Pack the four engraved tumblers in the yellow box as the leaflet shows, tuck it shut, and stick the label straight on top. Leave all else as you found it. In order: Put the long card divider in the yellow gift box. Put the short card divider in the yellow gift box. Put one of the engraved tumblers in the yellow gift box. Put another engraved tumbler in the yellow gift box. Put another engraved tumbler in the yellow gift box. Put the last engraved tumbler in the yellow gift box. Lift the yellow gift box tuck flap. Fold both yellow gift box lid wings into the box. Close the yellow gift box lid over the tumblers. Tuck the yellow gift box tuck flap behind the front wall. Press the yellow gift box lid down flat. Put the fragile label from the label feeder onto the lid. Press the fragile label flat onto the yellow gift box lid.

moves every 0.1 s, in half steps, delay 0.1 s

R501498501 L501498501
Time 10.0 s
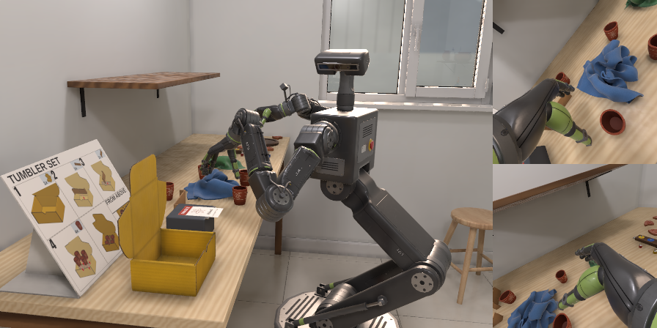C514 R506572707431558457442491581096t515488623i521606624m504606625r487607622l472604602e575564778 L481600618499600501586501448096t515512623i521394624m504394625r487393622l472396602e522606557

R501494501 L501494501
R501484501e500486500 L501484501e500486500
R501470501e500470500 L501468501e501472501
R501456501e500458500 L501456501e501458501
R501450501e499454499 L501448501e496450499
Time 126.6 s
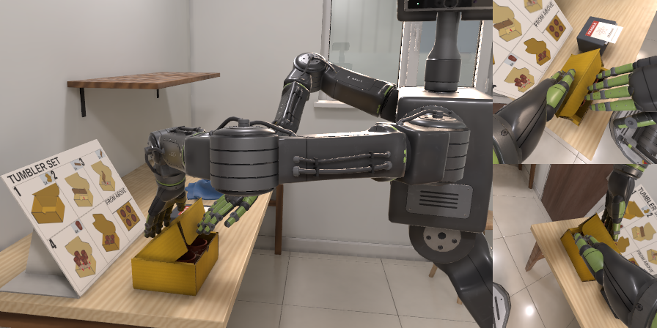C514 R500603494506600503408507462030t556603574i527643596m504654602r483645598l460623585e545513564 L470596478544590496565465432031t556396574i527356595m504345600r482355597l460377585e500537396

L506504500
Rr498500500 Lm500502503
Rr497500500 Lm500503503
R501500501 L506504500499502499500i499502502m500503504
R503514503 L508514500499502507500i499502503
R506528503r497500499 L513524498500502514500m500503504
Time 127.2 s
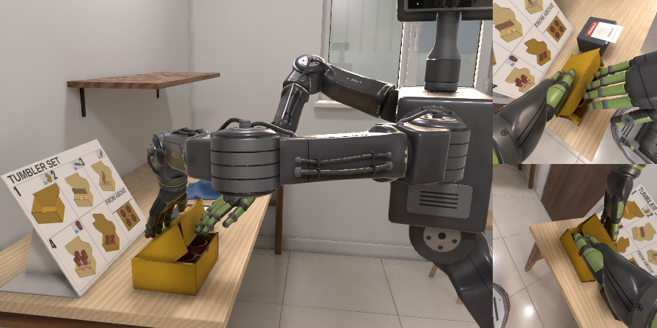C514 R500603495506600503408506462030t556603574i527643596m504654602r484644598l460623585e544515565 L470597477542591497566467432031t556396574i527356595m504345601r482355597l460377585e501537395

R507534501 L514528497501500517500i499502503m500502502
R507536501r496500500 L514530497501500517500m500501501
R507532501r497500500 L511530497501502517500m500502502
R507528501 L510526498500502514500m499503503e503500491
R508522500r498501499 L508524497500502511500m499504504
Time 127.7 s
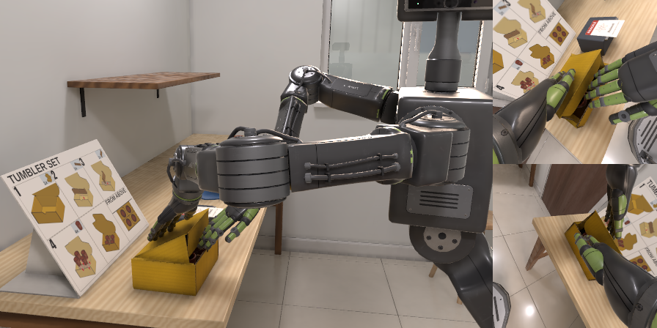C514 R501613495506600503408507462030t556603574i527643596m504654602r482643599l460623585e542522565 L472603477524597500570483431030t556396574i527356596m505345601r482355597l460377585e503539390

R511516500r498501499 L507522496500504508500
R527506498m501500500e500504503 L506516497499504504500
R540496499r499502498e503496503 L506512497497502500500
R547482508 L506510497497500500500m500504505
R549466521r500502498 Lm500504505
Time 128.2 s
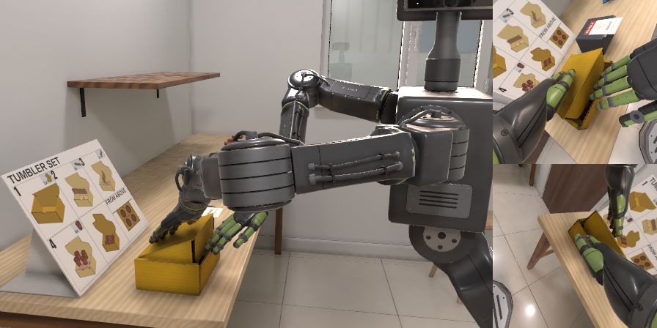C514 R507615494506600503407506463032t556603574i527643596m503657598r480644598l460623585e542525566 L472607477517599502569490429030t556396574i526357597m505347601r482355597l460377585e504539387

R551446539m502496505r500502498 L504504498497502497500
R550436552m500498502r501501499 L503506500497502497500
R541444550r502500501e554448545 L503506500497502500500
R531460537e542462531 L503508497i500501502m500503503
R516478518e522478515 L501510496497504500500i501501502
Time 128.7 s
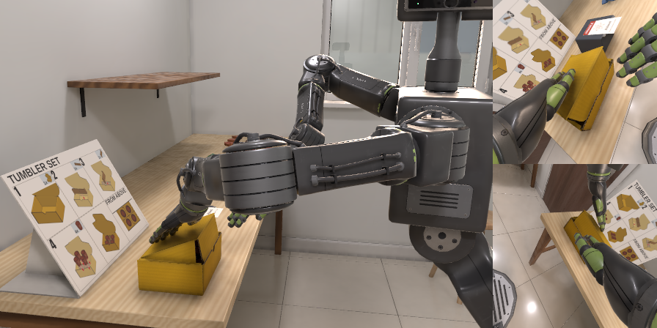C514 R519601505506600502407506463030t556603574i527643596m505653602r482646596l460623585e554514577 L472607476515599503569492428029t556396574i526357597m504347603r482355597l460377585e505540387

R506492505r500500499 L501512496499506501500
Rr500501498 L501514496499506501500i501501501
L503516494499506501500i501502502
Rr500501498 L503518494497506503500i501501501
L503518494497506503500i501502502
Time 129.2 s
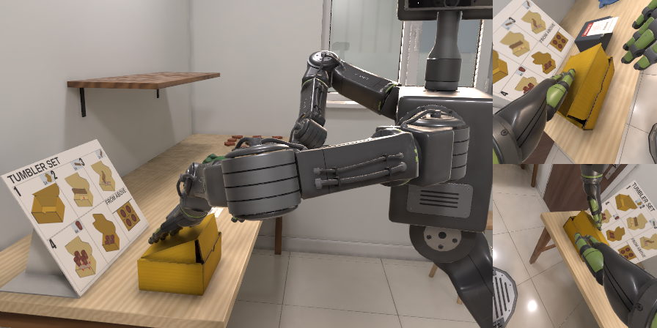C514 R520600506506600503408507463030t556603574i527643596m505653602r483644599l460623585e556512579 L471609475510599505566497425030t556396574i527356597m504347602r482355597l460377585e506541385

L503520494497508503500i501501501
L504520493497508503500i501502502
L504522493496506502500i501502501
L503520494496506502500i501503502m500502503
Li500501500
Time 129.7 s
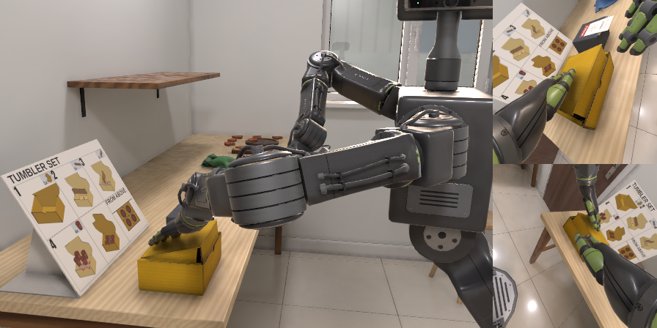C514 R520600506507600503408507463030t556603574i527643596m505653602r483642601l460623585e556512579 L470612475504600507561503421030t556396574i527357597m504347602r482355597l460377585e507543383

L504510496494502497500i500501499
Li500501499m501502502
Li500500498m501503503
Ri500500501r500501499 Li501499497
Rt510493505i499495506m500498502 Li501499496
Rt522468521i499486515m500487511r501474517l501493506
Rt514438539i497471523m501473519r504425515l506457519 Li500499496
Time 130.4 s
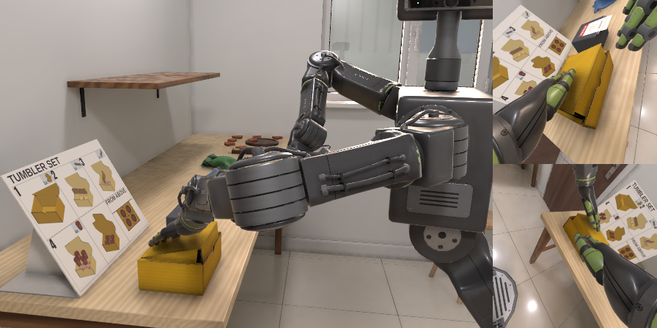C514 R520600506507600503408507463030t558602575i527643598m505653603r483643601l460623585e556512579 L470612474503600507560504420031t556396574i527355595m504345600r482355597l460377585e507543383

Rt480414545i498470520m502461519r507402480l515424501 Li500499497m501505505
Rt442413531m502469512r506428450l517428472 Li499499500m501506506
Rt445442513i499489505m501480505r504470454l507457461 Lm501506507
Rt465469499m500492501l505488471 Lm500505506
Rt487489497r500499493l504500489 Li500502504
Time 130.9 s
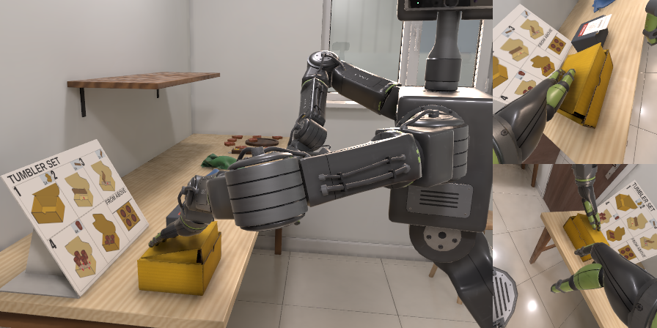C514 R520600506507600503408507463094t528499626i524605624m507610625r490541574l475539572e556512579 L470613474503600507560503420032t556396574i527354592m504345599r482355597l460377585e507543383

R499498504499502501500t495505500i500494501m500493500r500500496l501501495 L504506498496500499500i500503504m500507508
R485502522497506509500t498515501i500488501m500488500 L506510497497500500500
R470504541498508517500i500487501m500488500 L508516497497502503500i500502503m501508509
R459502552497512524500t500511500i500489500m500488500l501500499 L511520494496502504500
R454500558495516528500t500510500i500490500m500488500 L512522493496502504500
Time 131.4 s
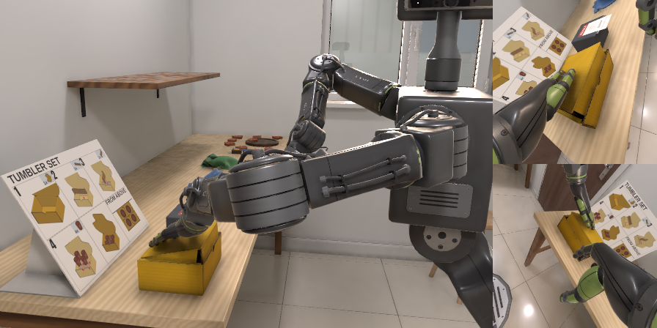C514 R516600510500600501406501466078t515502625i523594626m506596625r490540567l478539560e559515583 L470613474500600508560506420032t556396574i527354594m504345600r482355597l460377585e508544382

R455496554495518531500t500512500i500490500m500488500e532544539 L511524494497502503500i501502502m501509510
R459490547495518531500t500512500i500490500m500488500 L510524493497502503500m502510511
R466488542495518531500t500510500i500489500m500488500 L507524493496504502500r500501501
R472488542495518531500t500509500i500488500m500488500 L504522493494504500500i500503503m502511512
R477490545495518531500t500505500i500492500m500492500 L504520496i500502503m503511512
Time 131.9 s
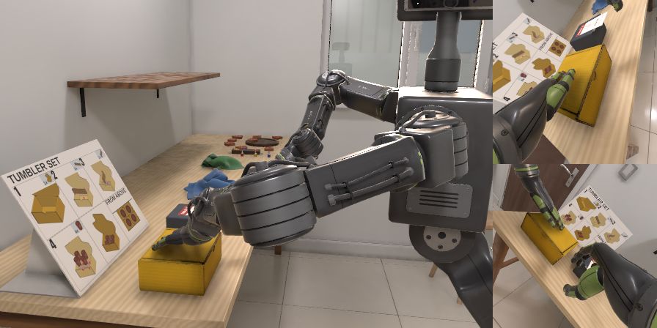C514 R504599524473596499405473481046t515518625i523578626m506578625r490540566l479539560e568527593 L471617473494599509558511419031t556396574i527356596m503344599r482355596l460377585e509547380

R485490546497518533500t500504499i500497499m500498499r500500499 L505512494496502496500i500501501m503512513
R489492547497518533500t500503500i500496500m500496500e530544517 L503492491r500502503
R492492547497518533500t500502500i500497500m500499500e529540513 L497470486493502493500m503513513
R494492547497518533500t500505499i500495499m500496499r500501499l500500499e527538512 L485454475490508493500r500500501
R494492547497518530500t500502500i500498500m500499500r500501500l499500500 L472450466489516495500m500508507r500499499
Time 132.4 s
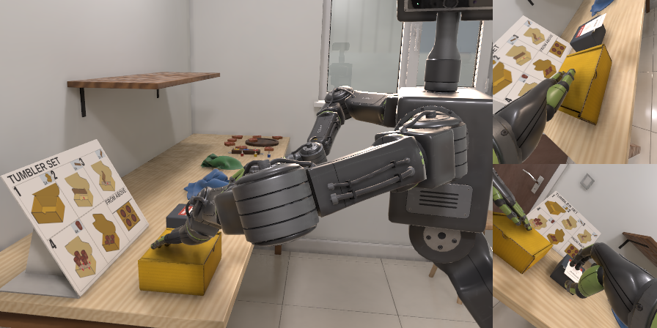C514 R498596537446584503416446498029t515524625i523569626m506569625r490540566l479539559e577539599 L471614471494599509556511418027t556396574i527357597m506351606r482356599l460377585e510545379

R496496545497518527500t500506498i500497499m500497499r500500499l500500499 L460456455486524495500i500499500m499495496
R496494540498516526500t500501500i500501500m500500501r500500501l500500501 L452462449484530493500m498491492
R498496523498510517500t500499500 L450468448484534491500m498491491
L453468448486536492500m499495494
L459472453487532493500
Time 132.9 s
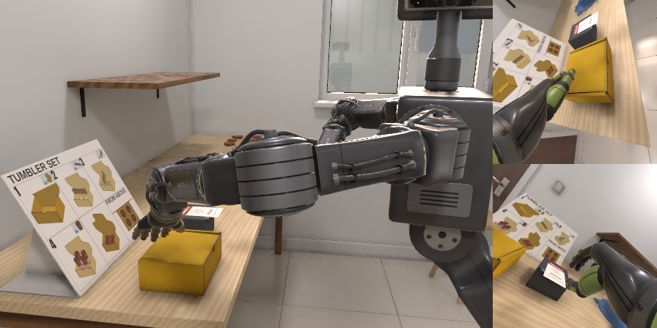C514 R496595548429570510431428511024t515528624i523566625m506567625r490540566l479539560e582547601 L459604459500600496537497407029t556396574i527356597m505349605r482355598l460377585e509537379

L468478461489526495500
L484486479
L497494494497504500500
hold
hold
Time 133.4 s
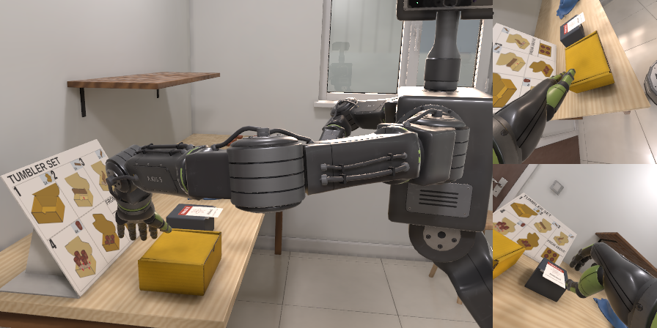C514 R496595548429570511431428511026t515527624i523567625m506568625r490540566l479539560e582547601 L452600451502599488518488402030t556396574i527356597m504347602r482355598l460377585e507537382

hold
R493522499503500508500
R483548498503500517500e473542483
R477566498503500520500e464556471
R472566498503500520500e467554471
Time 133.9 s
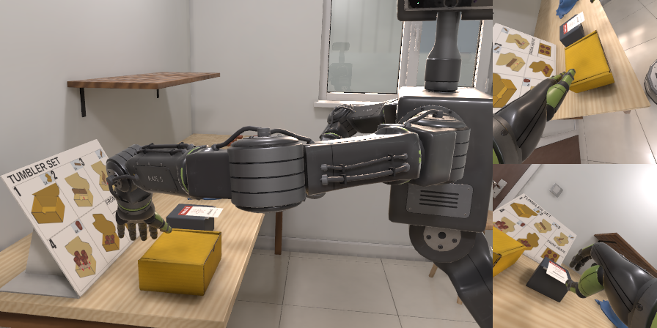C514 R493601548424563512437423509026t515527624i523567625m506568625r490540566l479539560e579552599 L452600451502599488519488402030t556396574i527356597m504347602r482355598l460377585e507537382

R467550500502500513500e471542473
R463528504e477520481
R463510504e478506485
R469500504e483500489 L503496500
R483498503e489496495
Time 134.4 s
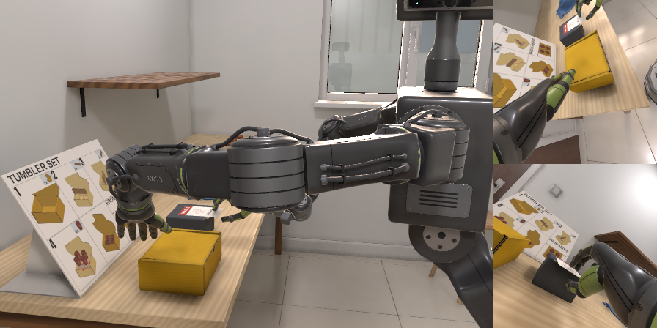C514 R483611548419557513443418508026t515527624i523567625m506568625r490540566l479539560e572560593 L452600451502599488519488402030t556396574i527356597m504347602r482355598l460377585e507537382

R496498502
hold
Rt500504501i500497501m500495500
hold
Rt500504500i500496500m500494500
Rt500506500i500493500m500494500
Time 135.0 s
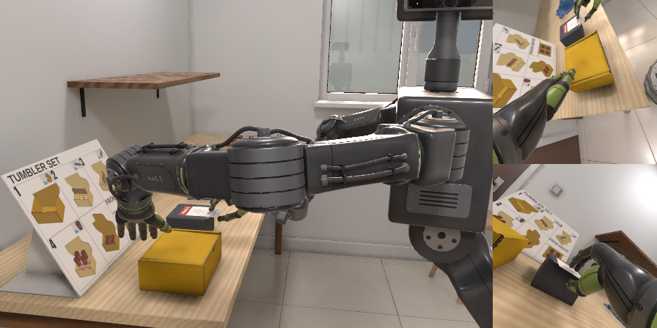C514 R481611548419557513443418508021t515529625i523565626m506564626r490540566l479539560e570560592 L452599451502599488519488402030t556396574i527356597m504347602r482355598l460377585e507537382

Rt500506500m500494500
Ri500494500m500494500
Rt500505500i500493500m500499500
Rt500506499i500493499m500500499
Rt500506500i500498499
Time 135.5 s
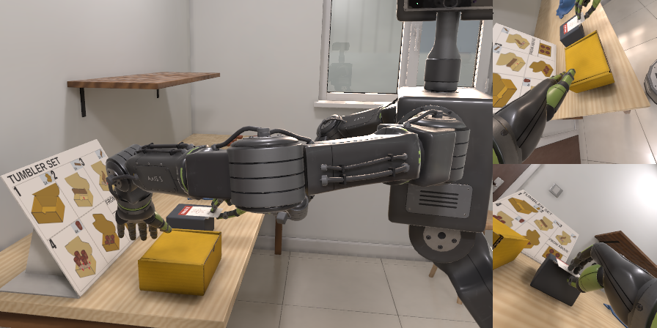C514 R481610548419557513443418508007t515536625i524558626m507558626r490540566l479539560e570560592 L452600451502599488519488402030t556396574i527356597m504347602r482355598l460377585e507537382

Rt500506500
Rt500504498i499493498m500497499l500500499
Rt500507497i498490498m499495499r500500498l500500498
Ri498490497m499494498r500500497l501500497
Rt501507497
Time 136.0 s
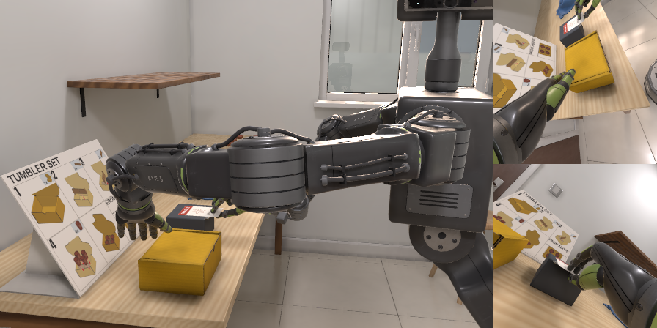C514 R481610549419557513444418508003t515539625i524557626m506558625r490540566l478539559e570560592 L452600451502599488519488402030t556396574i527356597m504347602r482355598l460377585e507537382

Rm500497498r500500497l501501497
Rt501508497m500496498r500500497
Rt501508497i498492497l500500498
R503498500t501509497i498491497m500495498r500500497l500500498
R503476500t501510497i498490497
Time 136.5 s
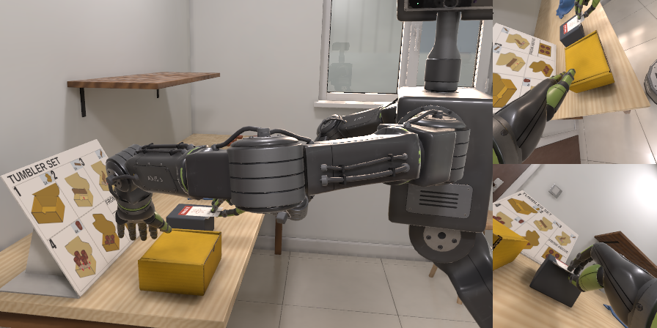C514 R481610548419557513444418508001t515541623i524556626m506557625r491540561l479540555e570560592 L452600451502599488519488402030t556396574i527356597m504347602r482355598l460377585e507537382

R503450500t501510497m500495498r499501498l500501498
R504424498e509458517
R506412497501500501500t501510496i498492497m500496498r500501498l500501498e511452518
R500412486500500503500e499458507
R495426468
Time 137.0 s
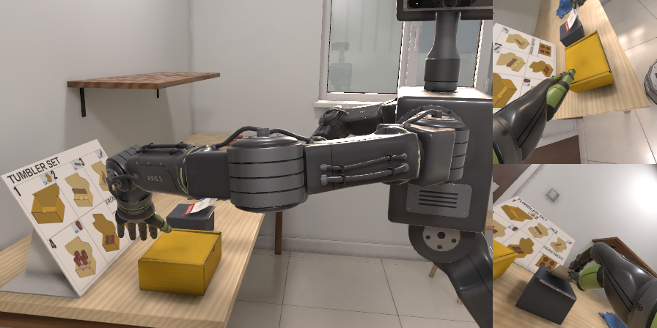C514 R481596548419557513443418508000t515542623i524552625m506555624r490541558l479541553e573552596 L452599451502599488519488402030t556396574i527356597m504347602r482355598l460377585e507537382

R485454434496502502500r499501499l500501499
R480484407493506502500e425518446
R478498395492506500500e416526429
R479498393492504500500r500501499e422530422
R481500395490502502500e432534417
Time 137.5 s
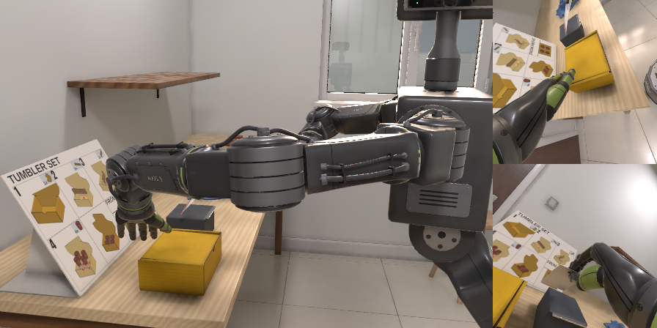C514 R477586529419557513444418514000t515542623i523552625m507555624r490542557l478542551e559552586 L452600451502599488519488402030t556396574i527356597m504347602r482355598l460377585e507537382

R481504395490502502500e439534410
R480508396493504502500e446534406
R480510402493506502500e454534402
R486510418494506500500e467528415
R491506439496504502500e480520437
